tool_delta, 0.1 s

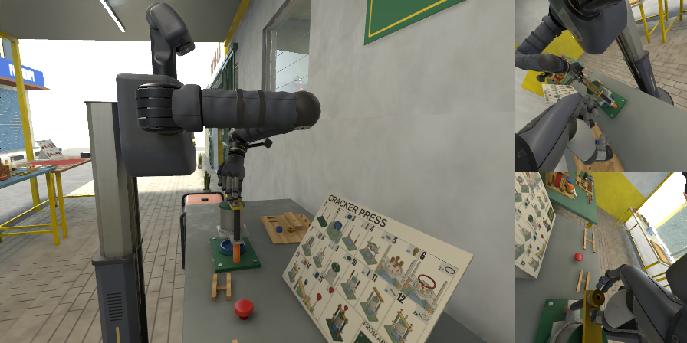R -67 229 823, 0 100 1, -21 1 -98, 37, tips 15 20 124, 23 73 125, 6 73 125, -10 40 66, -21 39 59. L -111 135 1207, 0 100 0, 10 0 99, 20, tips 16 -22 107, 17 -72 108, 6 -43 74, -10 -40 66, -21 -39 60. Base. Camera 466, 0 17 98, 100 -1 0

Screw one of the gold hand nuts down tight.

R500502499499500447493t500504500i500495500m500495500r500500500l500500501 L500499500500500500499t500500499i499500500m500500500r500500500l501500499 B500500500
